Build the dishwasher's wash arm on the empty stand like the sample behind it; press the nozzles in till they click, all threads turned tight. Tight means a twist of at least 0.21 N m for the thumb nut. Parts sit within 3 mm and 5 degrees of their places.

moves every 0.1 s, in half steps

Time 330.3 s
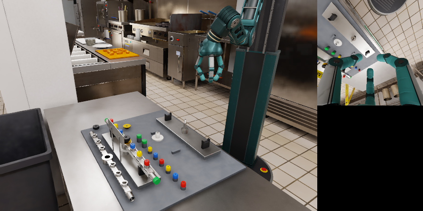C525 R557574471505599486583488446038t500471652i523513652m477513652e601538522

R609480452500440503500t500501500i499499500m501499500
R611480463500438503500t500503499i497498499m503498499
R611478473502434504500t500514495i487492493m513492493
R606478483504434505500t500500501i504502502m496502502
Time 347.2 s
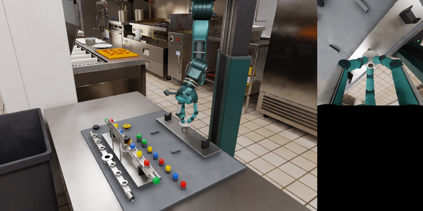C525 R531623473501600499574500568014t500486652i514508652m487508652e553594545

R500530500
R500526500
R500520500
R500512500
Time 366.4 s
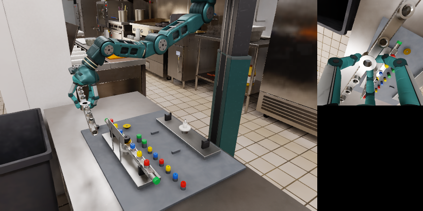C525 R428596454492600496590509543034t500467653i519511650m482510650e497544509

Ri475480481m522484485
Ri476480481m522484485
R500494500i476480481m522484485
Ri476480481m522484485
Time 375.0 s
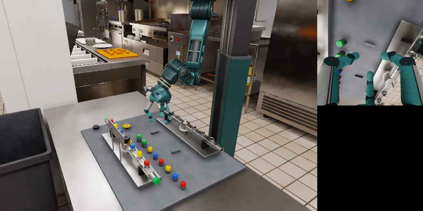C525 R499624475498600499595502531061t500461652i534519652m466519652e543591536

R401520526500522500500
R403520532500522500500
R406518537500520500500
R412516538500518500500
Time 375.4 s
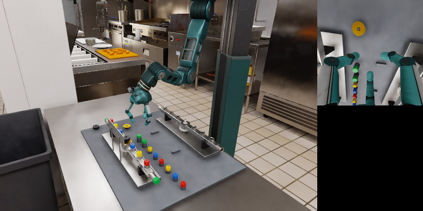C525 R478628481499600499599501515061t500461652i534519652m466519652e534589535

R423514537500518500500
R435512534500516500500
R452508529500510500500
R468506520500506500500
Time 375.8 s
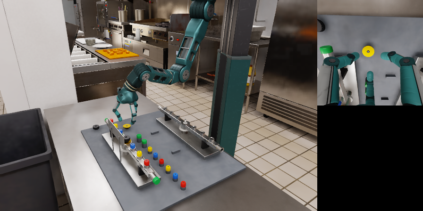C525 R463631489500600499600500504061t500461652i534519652m466519652e527586535

R485504510
hold
hold
hold
hold
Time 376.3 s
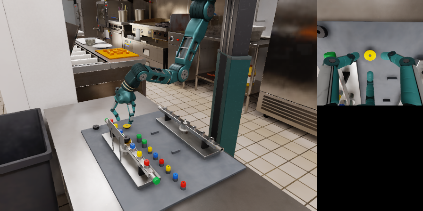C525 R461631490500600500600500503061t500461652i534519652m466519652e526586535

R499522498t500502500i499499500m501499500
R499542498500502500500t500504500i497498500m503498500
R500544500t500504500
R500534500501500502500t500504500i497498500m503498500
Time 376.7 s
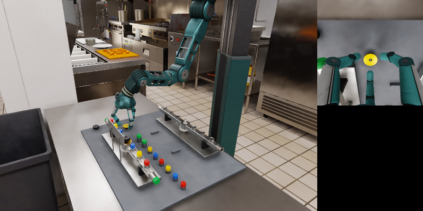C525 R461639490500600500600500502054t500465652i531518652m469518652e527586535

R500520500t500503499i496498499m504498499
Rt500512496i485491495m515491495
Rt500501500i499500500m501500500
Rt500507499i492495498m508495498
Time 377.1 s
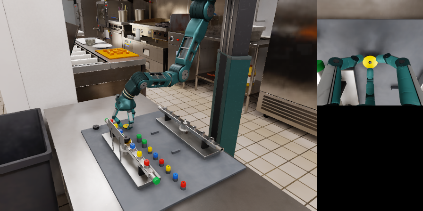C525 R461641490499600500600501502039t500471651i524514650m476514650e527586535

Rt500494502i507504503m494504503
hold
hold
Rt500498501
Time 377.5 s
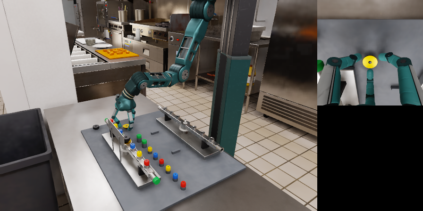C525 R461641490499600500600501502049t500467652i529517652m472516652e527586535

Rt500502500i498499500m502499500
Rt500508500i492496500m508496500
Rt500512500i490494500m510494500
Rt500502500i497498499m503498499
Rt500508497i489493495m511493495
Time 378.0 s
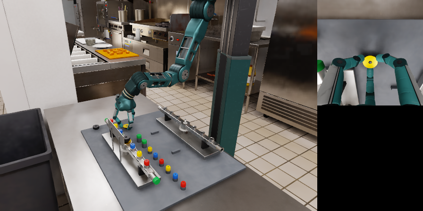C525 R461641490499600500600501502034t500475653i522513653m478513653e527586535

Rt500516493i480488489m521488489
R500496500t500521490i475485485m525485485
R500474500i476486486m524486486
R504456499t500513493i476486486m523487486
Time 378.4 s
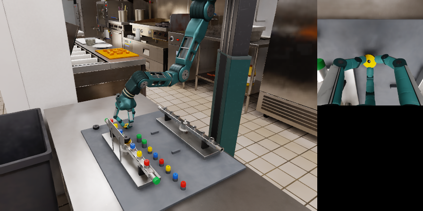C525 R462640490500600500600500502024t500480650i518511650m483510650e527586535

R526454484502492499500i485491492m515491492
R554462469502484499500t500513494i491494496m509494496
R574474460500478500500i491494496m508494496
R586482459500476500500i491493496m509493496
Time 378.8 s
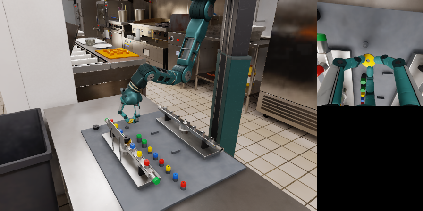C525 R471630484499600500599501513023t500478651i517510650m484509650e532588534

R588484462499474498500i491492495m509492495
R589484464499472498500t500515492i488491493m511491493
R591486470500474497500t500518491i486489492m514489491
R592486474502474499500t500520490i484487490m516487490
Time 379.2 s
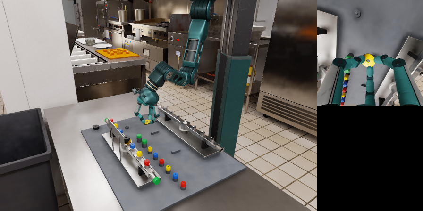C525 R491626476499600500595500532023t500478651i517510650m485509650e540590535

R595484479500472500500t500520489i484487490m515487490
R596484483499472498500i485487490m514487490
R595484489499472498500t500518490i488488492m512488492
R594484494500472497500t500520489i486486491m514486491
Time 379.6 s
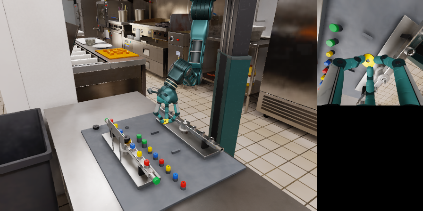C525 R512623472499600500586501552022t500478651i516509650m485509649e548592539

R585484499500474497500i486486491m513486491
R573488502499478498500i486486491m513486491
R555490505499484498500t500521489i487486491m513486491
R541492505502488499500t500516492i494489496m506489496
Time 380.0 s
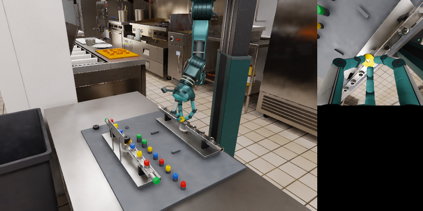C525 R529620473500600499576501565022t500478651i516509650m485509649e552594542

R521496502502492499500i495490496m504490496
R507500500i495489496m504489496
Ri495489496m505489496
Ri495489496m505489496
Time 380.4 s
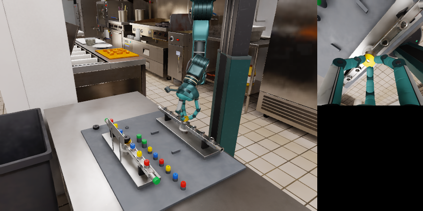C525 R532620473500600500573500568023t500478651i517510650m484509650e553594542

Rt500516491i495489496m504489496
Ri495489496m504489496
Rt500517491i495489496m504488496
Ri495489496m504488496
Ri496488496m504488496
Ri496488497m504488497
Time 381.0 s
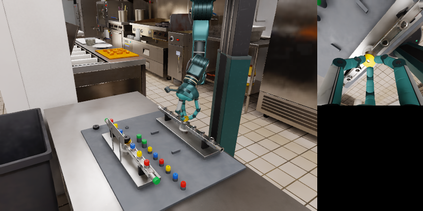C525 R532620473500600500573500568023t500479650i517510650m484509650e553594542

Ri496488497m504488497
R500496500508500501500t500517491i496488497m504488497
R500494497520500503500i495488496m504488496
R501494494528500505500i495488496m504488496
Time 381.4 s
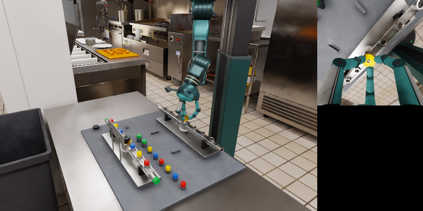C525 R532619473499600510574494568024t500479650i518510651m484509650e553593538

R501494494531500502500i495488496m504488496
R500496497524500503500i495488496m504488496
R500500500514500502500i495488496m504488496
R500506500i495488496m504488496
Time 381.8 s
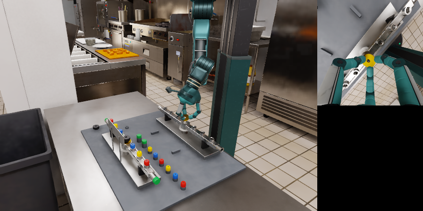C525 R532619473497597525574485566024t500479650i518510651m484509650e553589529

R500508500i495488496m504488496
R500506500i495488496m504488496
R500504500i495488496m504488496
Ri495488496m504488496
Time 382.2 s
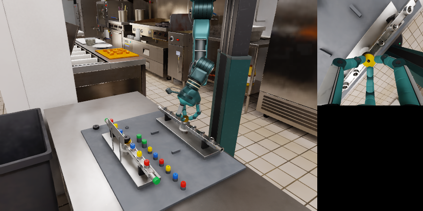C525 R532620473497597525574485566024t500479650i518510651m484509650e553589529

Ri495488496m504488496
Ri495488496m504488496
Ri495488496m504488496
Ri495488496m504488496
Ri495488496m504488496
Ri495488496m504488496
R500504500i495488496m504488496
R500510500i495488496m504488496
R500510500i495488496m504488496
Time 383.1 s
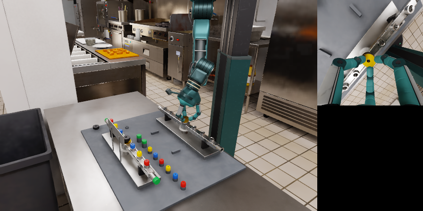C525 R532621473497597525574485566024t500479650i518510651m484509650e553590530

R500508500i495488496m504488496
R498508501t500519489i493486494m507487495
Rt500521488i490485493m509485494
Rt500523486i488483492m511484492
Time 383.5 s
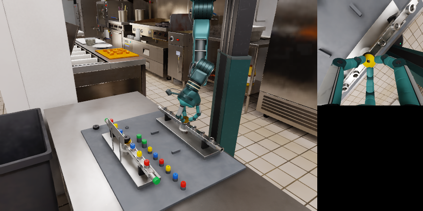C525 R532621473497597525574486566023t500479650i517510650m484509650e553590530

Rt500522487i489484492m511484492
R498504501t500521488i489484492m511484492
R500494503t500520488i489483492m510484492
R500486503498500501500i490484493m510484493
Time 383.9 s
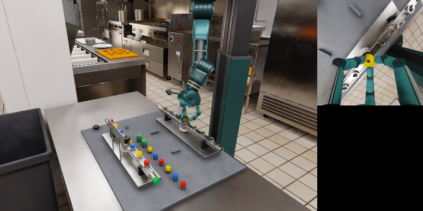C525 R532620473497597525574486566023t500479650i517510650m484509650e553590530

R501488502491500504500t500519490i493485495m507486495
R502494503483500507500t500515492i496488497m503489497
R505498507477500509500t500517492i496488497m504489497
R505500507473500510500t500517491i496488496m504488496
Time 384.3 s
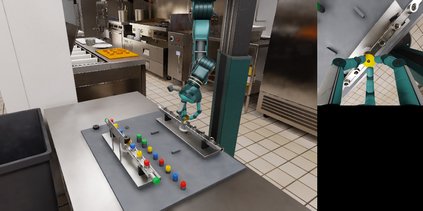C525 R532619473491599511574499567024t500479650i518510650m483510650e554592536

R505500507471500511500i495488496m504488496
R503500505473500510500i495488496m504488496
R503500505473500510500i495488496m504488496
R503500505475500510500i495488496m504488496
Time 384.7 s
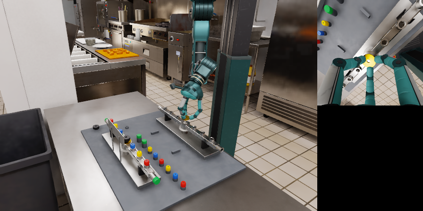C525 R533619474484598490573519565024t500479650i518510650m483510650e556595549

R503500505481500508500i495488496m504488496
R501500504488500504500i495488496m504488496
Ri495488496m504488496
Ri495488496m504488496
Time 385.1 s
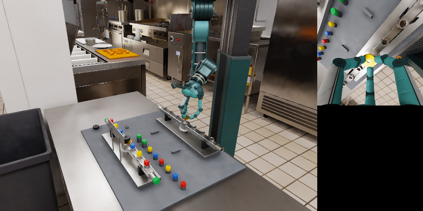C525 R533619474481597482573526563024t500479650i518510650m483510650e556596555

Ri495488496m504488496
Ri495488496m504488496
Ri495488496m504488496
Ri495488496m504488496
Ri495488496m504488496
Ri495488496m504488496
Ri495488496m505488496
Ri495488496m505488496
R500500500498500501500i495488496m504488496
R502504499498500504500i495488496m504488496
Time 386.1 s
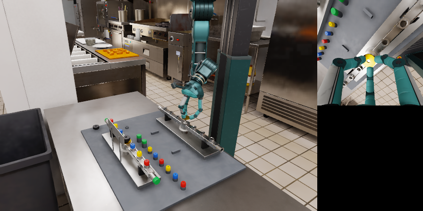C525 R533619474480596482573527563024t500479650i518510650m483510650e556596556

R502506499499500508500i495488496m504488496
R500510500i495488496m505488496
R500512500500500503500i495488496m505488496
R500510500i495488496m504488496
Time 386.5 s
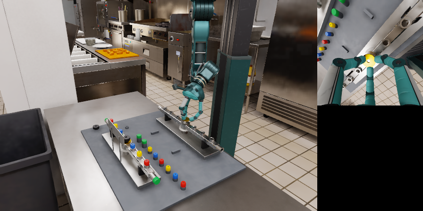C525 R533621474477595481572530563024t500479650i518510650m483510650e556596557

R500508500i495488496m504488496
Rt500519490i493486495m507487495
Rt500518491i495487496m505488496
Rt500517491i495488496m504488496
Rt500518490i494487495m506487495
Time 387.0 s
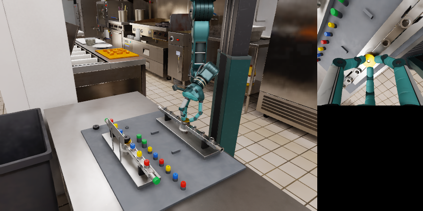C525 R533622474477595481572530563024t500479650i518510650m484510650e556596557

Rt500517491i495488496m504488496
R500504500i495488496m504488496
R500508500i495488496m504488496
R500510500i495488496m504488496
R500508500i495488496m504488496
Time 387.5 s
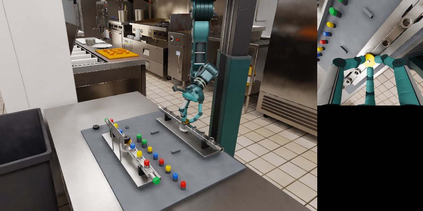C525 R533624474477595481572530563024t500479650i518510650m483510650e556596558

Ri495488496m504488496
Ri495488496m504488496
Ri495488496m504488496
Ri495488496m504488496
Rt500513494i496491498m505494498
Rt500504498i499497499m501497499
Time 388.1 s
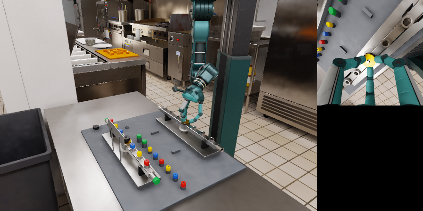C525 R533624474477595481572530563024t500479650i518510650m484510650e556596558

Rt500499500i501500500m499500500
Rt500499500i501501500m499501500
Rt500498500i502501500m498501500
Rt500498500i502501500m497502501
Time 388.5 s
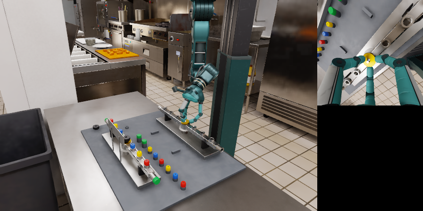C525 R533624474477595481572530563026t500477650i520511651m483510649e556596558

Rt500496500i503502500m495503501
Rt500498500m494503501
Rt500496501i504502501m494503501
Rt500496501i504502501m495503501
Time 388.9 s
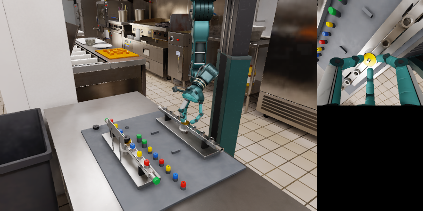C525 R533624474477595481572530563036t500474651i523513651m477513651e556596558

R500496500t500496501i504502501m496502501
R497472500m498501501
R490448500500502500500m499501501
R455454505502508496500t500499501
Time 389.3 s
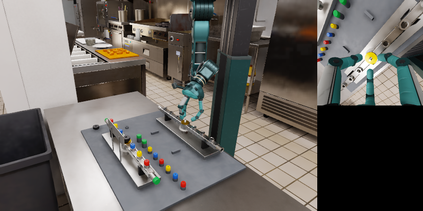C525 R532618474477595481572530563044t500470652i526515652m474515652e556596556

R417474510503514493500t500499501
R396486512503516493500
R392494513504518492500m499500500
R392498513504518492500
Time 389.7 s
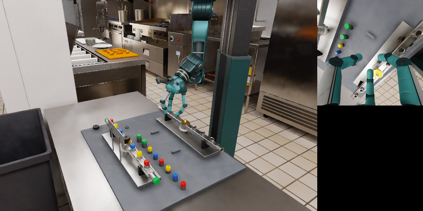C525 R511615477481597486580524554045t500469653i526515652m473515652e552595549

R393500512503518493500
R393500512503518493500
R392498513503518493500
R392498513503518493500
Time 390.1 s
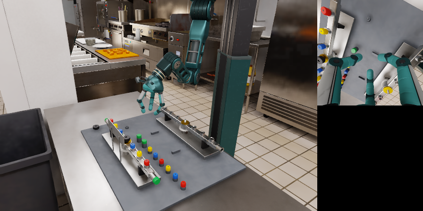C525 R488615480486599491588517543045t500469653i526515652m473516652e542592541

R393498512503516493500
R393498512503516493500
R392498513503518493500
R393498515504518495500
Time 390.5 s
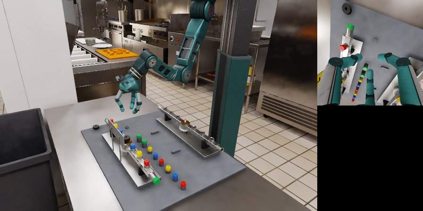C525 R464614483491599495594510532045t500469653i526515652m473516652e528586534

R394498514504518495500
R393498512503518493500
R393498512503518493500
R398498511501516494500
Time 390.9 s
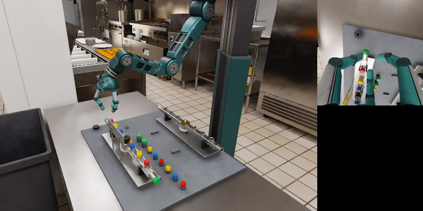C525 R440614486497600498598504519045t500469653i526515652m473516652e510574528

R405498511502514496500
R430498508502512496500
R456498504502508499500
R480500499
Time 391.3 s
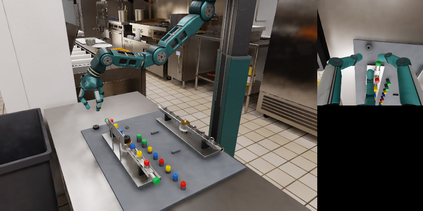C525 R424614488501600500600499510045t500469653i526515652m473516652e497560525

hold
R500500500
hold
hold
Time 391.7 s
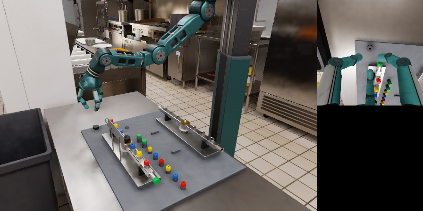C525 R423614488500600500600500510045t500469653i526515652m473516652e497560525

R500510500e500510500
R502526499e500526500
R502540499e500538500
R500550500e500542500
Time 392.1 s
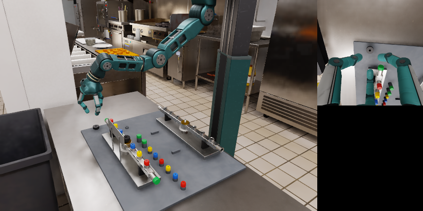C525 R424621488500600500600500510045t500469653i526515652m473516652e497565525

R500548500e498542501
R500542500e498540501
R500538500e498540501
R500530500e498540501
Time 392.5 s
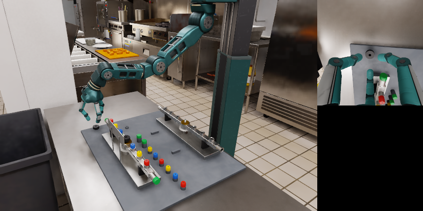C525 R424630488500600500600500510045t500469653i526515652m473516652e497574525

R500516500e498528501
hold
hold
hold
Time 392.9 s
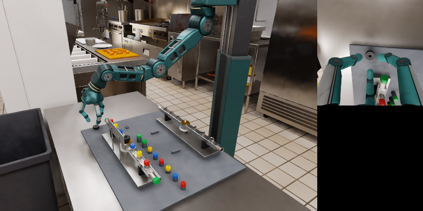C525 R424631488500600500600500510045t500469653i526515652m473516652e497577525

hold
R500524500t500501500m501500501
R500544500t500503499i497498499m503498499
R500546500t500501500i500500501m501499500
